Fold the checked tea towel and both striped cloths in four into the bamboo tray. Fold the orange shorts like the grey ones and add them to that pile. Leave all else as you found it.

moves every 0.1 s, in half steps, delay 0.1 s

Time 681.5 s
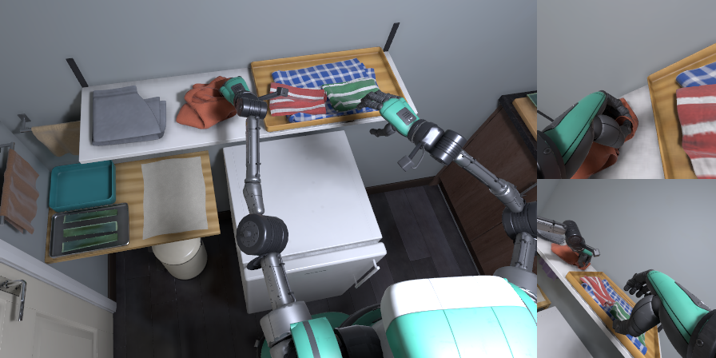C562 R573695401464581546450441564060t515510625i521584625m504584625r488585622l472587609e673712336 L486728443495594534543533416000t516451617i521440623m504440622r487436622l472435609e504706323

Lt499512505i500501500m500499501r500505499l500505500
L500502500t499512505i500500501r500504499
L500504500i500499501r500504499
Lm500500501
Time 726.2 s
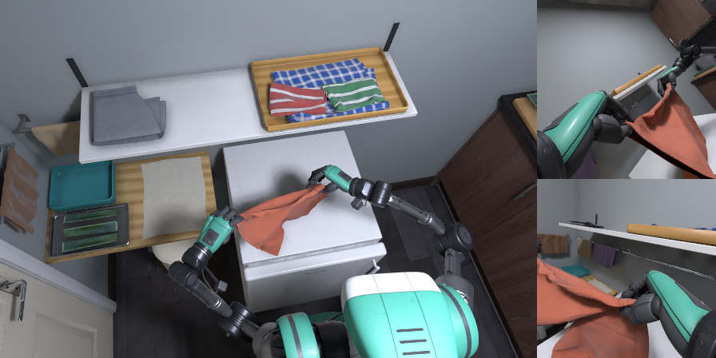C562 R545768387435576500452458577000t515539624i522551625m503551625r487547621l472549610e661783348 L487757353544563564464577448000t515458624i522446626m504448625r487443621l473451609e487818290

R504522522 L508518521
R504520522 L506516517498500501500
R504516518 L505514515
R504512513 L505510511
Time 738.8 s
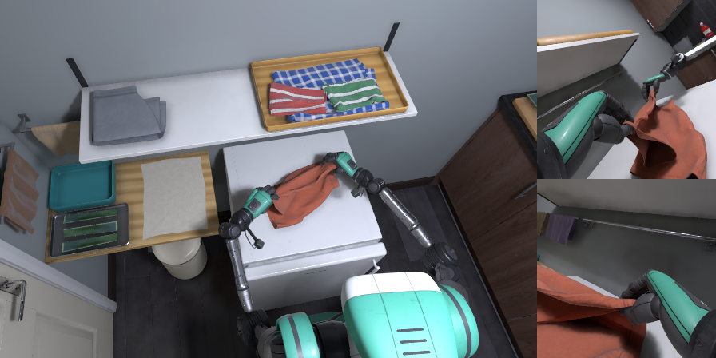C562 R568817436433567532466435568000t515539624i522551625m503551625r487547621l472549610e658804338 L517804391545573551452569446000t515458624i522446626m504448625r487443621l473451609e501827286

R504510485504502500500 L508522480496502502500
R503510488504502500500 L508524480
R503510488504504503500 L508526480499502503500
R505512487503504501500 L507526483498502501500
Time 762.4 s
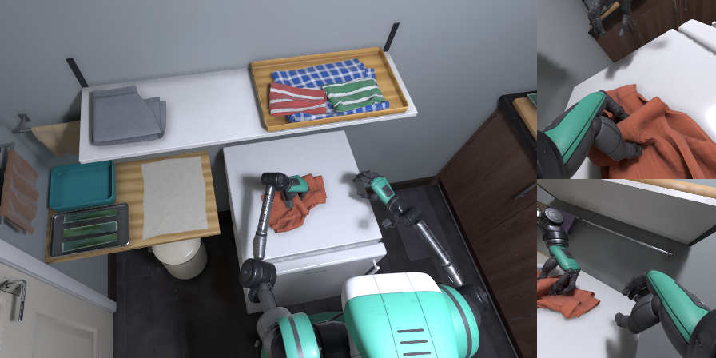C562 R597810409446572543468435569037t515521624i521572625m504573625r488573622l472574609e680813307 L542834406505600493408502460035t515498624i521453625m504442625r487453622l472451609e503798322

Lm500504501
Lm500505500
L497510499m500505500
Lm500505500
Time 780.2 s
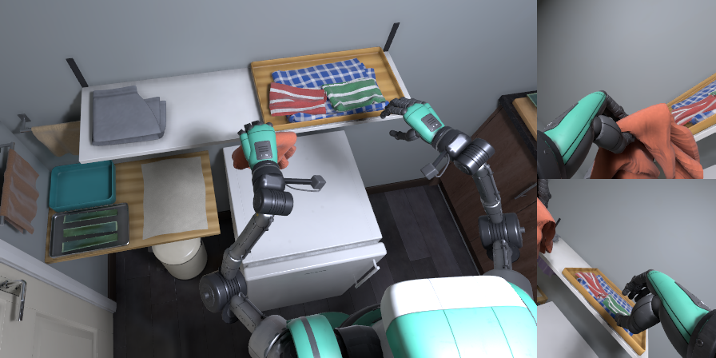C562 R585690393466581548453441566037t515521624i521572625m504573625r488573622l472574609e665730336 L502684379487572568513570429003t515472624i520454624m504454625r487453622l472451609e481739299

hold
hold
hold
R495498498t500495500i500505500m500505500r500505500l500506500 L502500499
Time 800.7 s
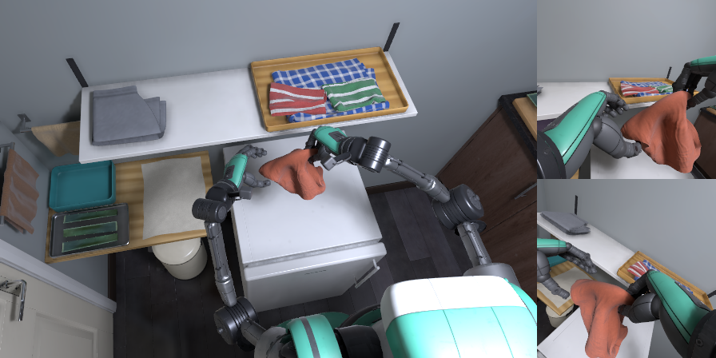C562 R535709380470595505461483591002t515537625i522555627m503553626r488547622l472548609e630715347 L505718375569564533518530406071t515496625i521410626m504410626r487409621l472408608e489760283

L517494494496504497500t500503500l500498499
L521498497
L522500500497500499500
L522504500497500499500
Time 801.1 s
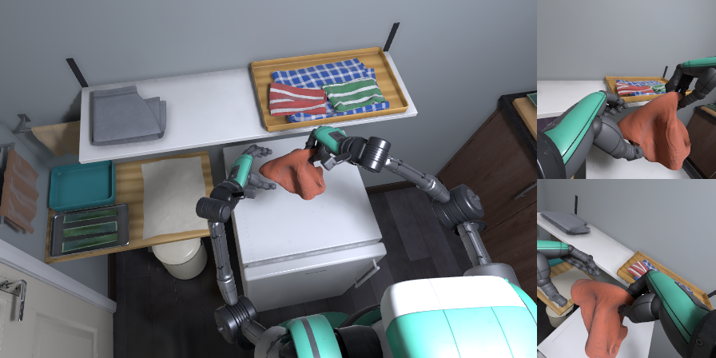C562 R535709380470595505461483591002t515537625i522555627m503553626r488547622l472548609e630715347 L510718374571564530517527405080t515501625i521406626m504406625r487406621l473407608e489760284

L523510502
L523514502
L520516504499502498500
L517514503
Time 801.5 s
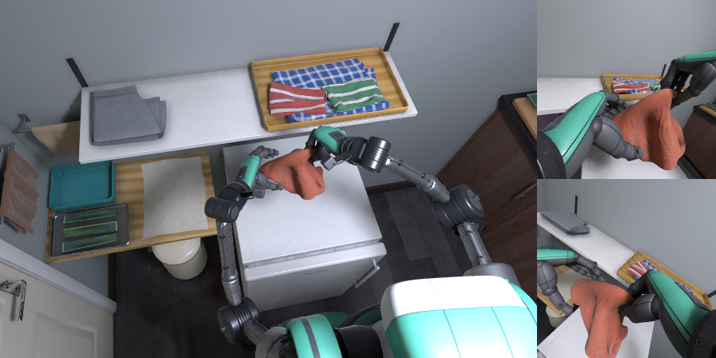C562 R535709380470595505461483591002t515537625i522555627m503553626r488547622l472548609e630715347 L514720374571564530516526405080t515501625i521406626m504406625r487406621l473407608e491761283

L514512502
L510510502
L505506502
hold
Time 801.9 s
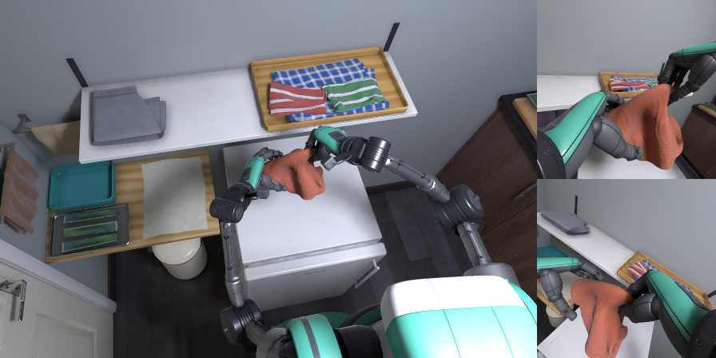C562 R535709380470595505461483591002t515537625i522555627m503553626r488547622l472548609e630715347 L517722375572563529516526405080t515501625i521406626m504406625r487406621l473407608e493763283

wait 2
Lt500496500i500504500m500505500r500506500l500506501
hold
Lt500496500m500505500r500506500l499505501
Lt500496500i500504500m500505500r500506500l499500499
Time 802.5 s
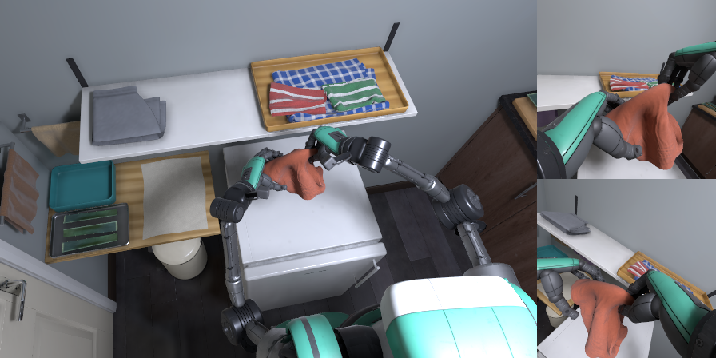C562 R535709380470595505461483591002t515537625i522555627m503553626r488547622l472548609e630715347 L517723375572563529516526405072t515498625i521410626m504410625r487411621l474415610e493763283

Lt500496500i500504500m500505500r500506500l499498499
Lt500496500i500504500m500505500r500505500l499497498
Lt500496500i500504500m500505500r500505500l499497498
Lt500496500i500504500m500505500r500505500l499497498
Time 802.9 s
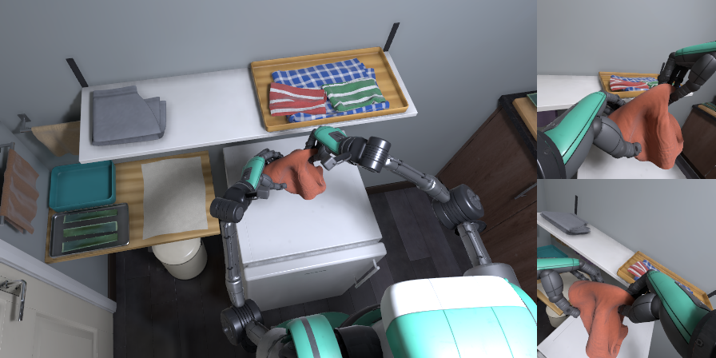C562 R535709380470595505461483591002t515537625i522555627m503553626r488547622l472548609e631715347 L517723375572563529516526405063t515493625i521414626m504416626r487417621l474418611e493763283

Lt500496500i500504500m500505500r500505500l499492498
Lt500496500i500504500m500505500r500505500
Lt500496500i500505500m500505500r500505500
Lt500495500i500505500m500506500r500505500
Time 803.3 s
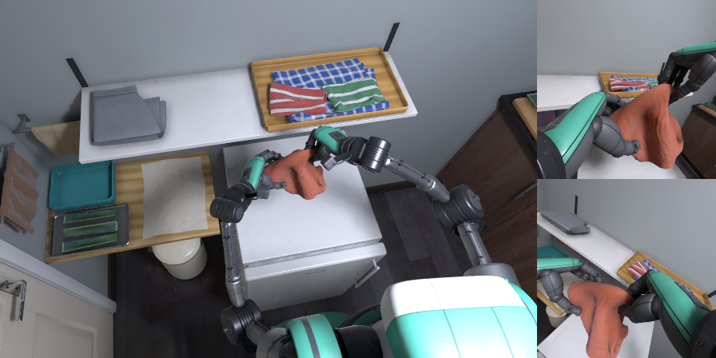C562 R535709380470595505461483591002t515537625i522555627m503553626r488547622l472548609e631715347 L517723375572563529516526405053t515489625i521419626m504422626r487424621l473411609e493763283

Lt500495500i500505500m500506500r500504500
Lt500496500i500506500m500506500r500504500
Lt500496500i500506500m500506500r500504500
Lt500496500i500506500m500506500r500504500
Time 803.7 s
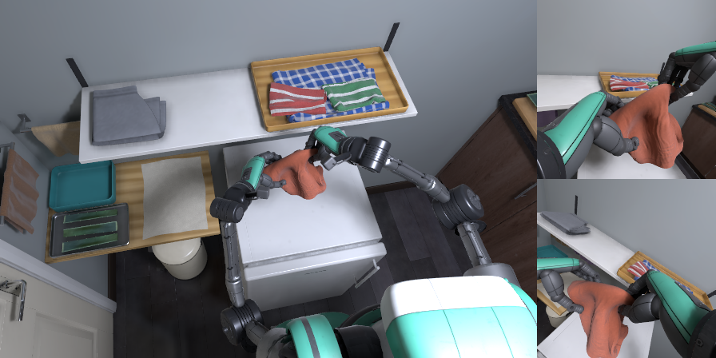C562 R535709380470595505461483591002t515537625i522555627m503553626r488547622l472548609e631715347 L517723375572563529516526405041t515483625i521426626m504430626r487429621l472410609e493763283

Lt500496500i500506500m500506500r500504500
Lt500495500i500506500m500506500r500504500
Lt500495500i500506500m500506500r500504500
Lt500495500i500506500m500506500r500504500
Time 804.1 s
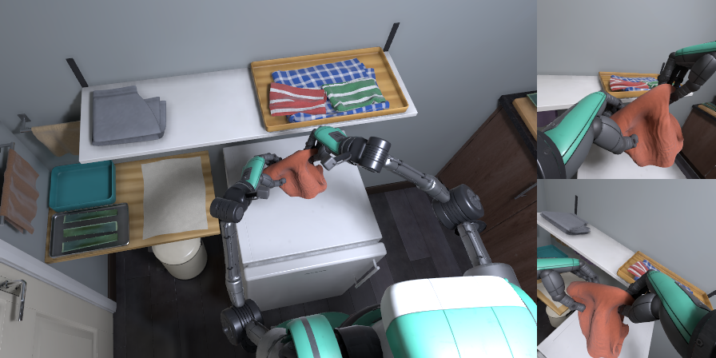C562 R535709380470595505461483591002t515537625i522555627m503553626r488547622l472548609e630715347 L517723375572563529516526405028t515479625i521433626m504437626r487434621l472410609e493763283

Lt500495500i500506500m500506500r500504500
Lt500495500i500507500m500506500r500504500
Lt499495500i500507500m500506500r500504500
Lt499495499i500507499m500506499r500504500
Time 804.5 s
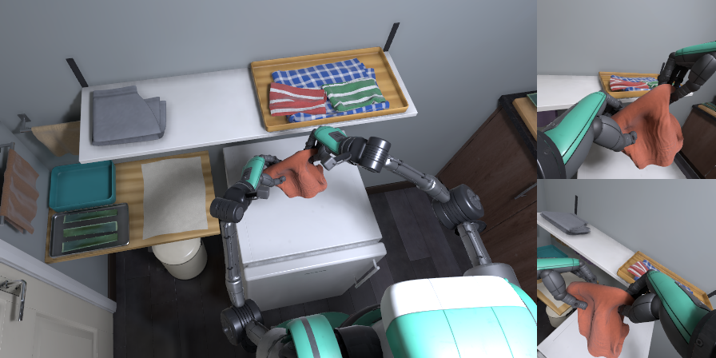C562 R535709380470595505461483591002t515537625i522555627m503553626r488547622l472548609e630715347 L517723375572563529516526405015t516473625i521441626m504444626r488439621l472410609e493763283

Lt500495499i500507499m500507499r500504500
Lt500495500i500507500m500506500r500504500
Lm500505500r500504500
Lt500495500i500506499r500505500
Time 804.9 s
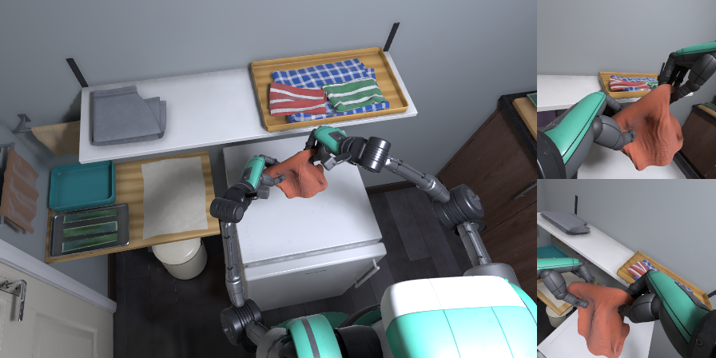C562 R535709380470595505461483591002t515537625i522555627m503553626r488547622l472548609e630715347 L517723375572563529516526405007t515470625i521447626m504450627r488444621l472410609e493763283

Lt501496499i500503499r500506500
Lt501487496i499507497m501505497r500508500
Lt502479494i499510496m501507496
Lt503474492i499511496m501508496l500501500
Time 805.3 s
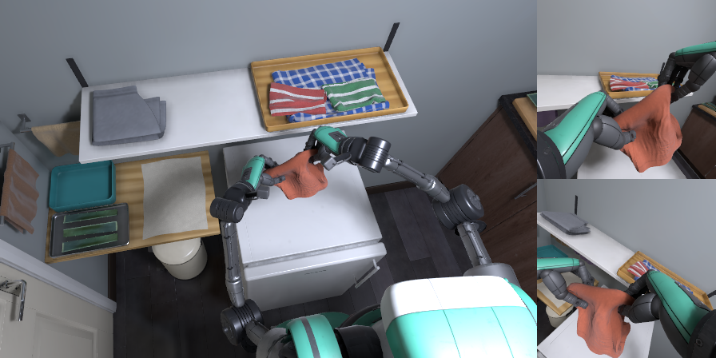C562 R535709380470595505461483591002t515537625i522555627m503553626r488547622l472548609e630715347 L517723375572563529516526405005t514471625i521451625m504451626r488451622l472410609e493763283

hold
hold
Lt503475491i497512495l500502500
hold
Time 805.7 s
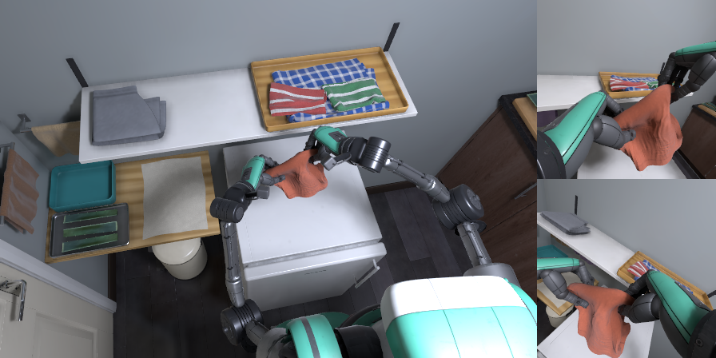C562 R535709380470595505461483591002t515537625i522555627m503553626r488547622l472548609e630715347 L517723375572563529516526405004t514469625i522450625m504451627r487453622l472411609e493763283

hold
Ll500501500
Ll500502500
hold
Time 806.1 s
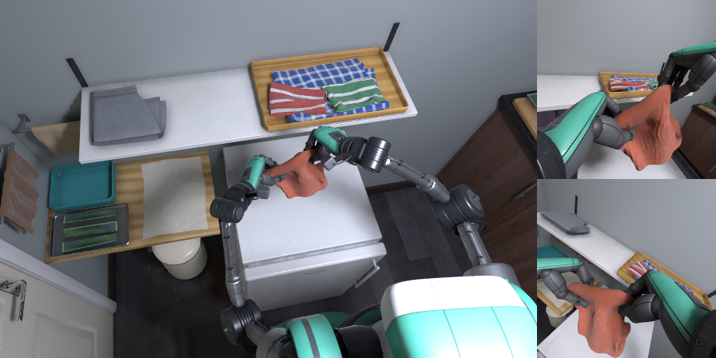C562 R535709380470595505461483591002t515537625i522555627m503553626r488547622l472548609e630715347 L517723375572563529516526405004t513469625i519450625m504451627r487453622l472414609e493763283

hold
Ll500501500
hold
Ll500501500
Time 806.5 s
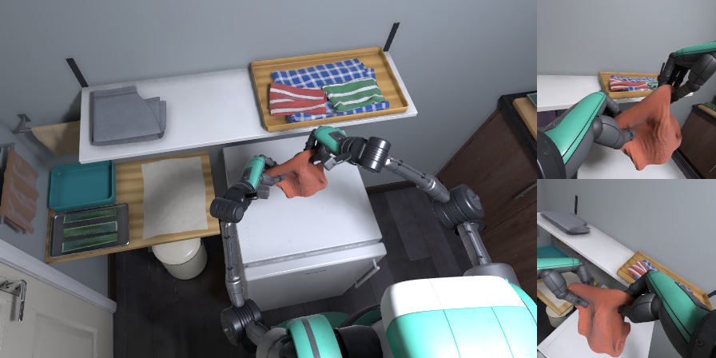C562 R535709380470595505461483591002t515537625i522555627m503553626r488547622l472548609e630715347 L517723375572563529516526405004t513469625i519450625m504451627r487453622l472416609e493763283

Ll500501500
Ll500501500
Ll500501500
Ll500501500
hold
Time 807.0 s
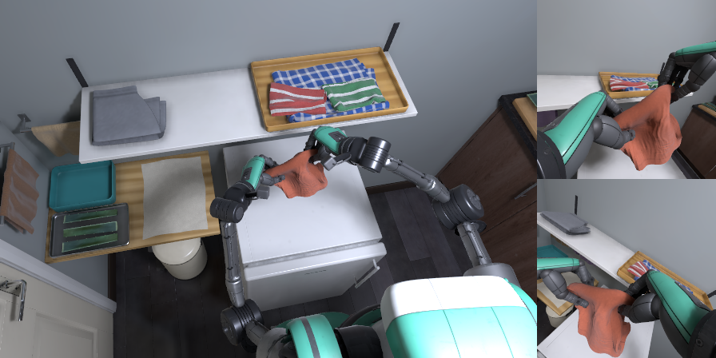C562 R535709380470595505461483591002t515537625i522555627m503553626r488547622l472548609e630715347 L517723375572563529516526405004t513469625i519450625m504451627r487453622l472417609e493763283

Ll500501500
hold
Ll500501500
Ll500501500
hold
Ll500501500
hold
Ll501501500
Ll501502500
hold
Ll500501500
Ll500501500
hold
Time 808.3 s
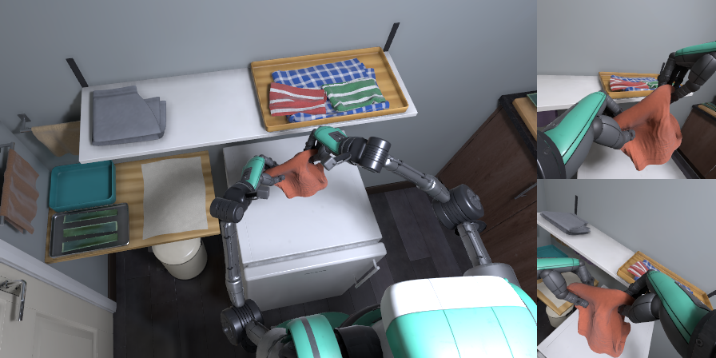C562 R535709380470595505461483591002t515537625i522555627m503553626r488547622l472548609e630715347 L517723375572563529516526405004t513469625i519450625m504451627r487453622l473422609e493763283

hold
L499498498499500503500l500501500
L497494499498500505500
L495490498498500510500l500501500
L493488499497500512500l500501500
L493484499495500518500
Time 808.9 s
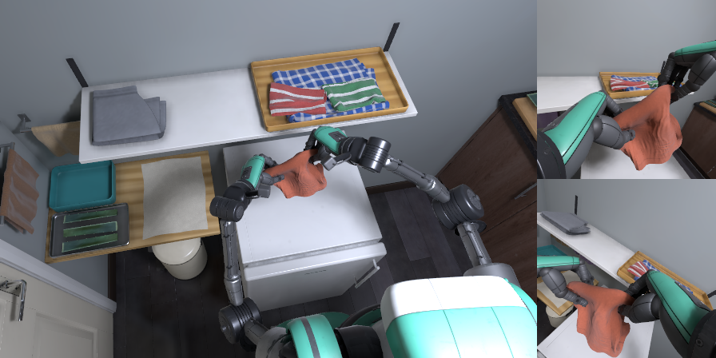C562 R535709380470595505461483591002t515537625i522555627m503553626r488547622l472548609e630715347 L516722375570566528515525404004t513469625i519450625m504451627r487453622l473423609e491761283

L493482499494500520500l500501500
L493480499496500520500
L493480499496500520500l500501500
L493480499494500520500l500501500
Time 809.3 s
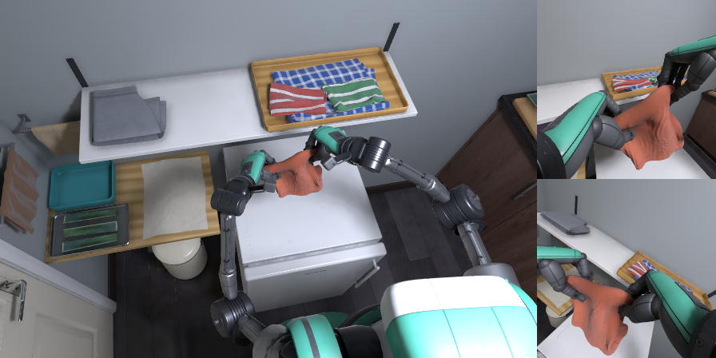C562 R535709380470595505461483591002t515537625i522555627m503553626r488547622l472548609e631715347 L514719375560576526512524404004t513469625i519450625m504451627r487453622l473424609e486756287

L494480501494500520500
L496480502494500520500l500501500
L496480502496500520500l500501500
L496480500496500520500
